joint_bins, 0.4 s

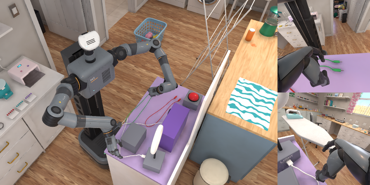R joints 103 76 -120 127 -141 64 -29, 517 -223 991, 36 24 -90, 64 -76 5, 44, tips 17 5 121, 27 88 122, 6 44 75, -13 40 67. L joints 41 81 -64 99 -83 96 69, 345 348 924, -7 42 -90, 83 53 18, 16, tips 17 -24 107, 26 -68 109, 6 -44 75, -13 -40 67. Torso joints 726. Base. Camera 1041 -643 2421, -41 47 -78, 75 67 1

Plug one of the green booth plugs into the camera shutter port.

128 128 128 127 128 127 128 118 128 128 128 128 128 128 128 128 128 128 128 128 120 134 122 129 116 123 104 42 128 128 128 128 128 128 128 128 128 128 128 128 128 128 128 128
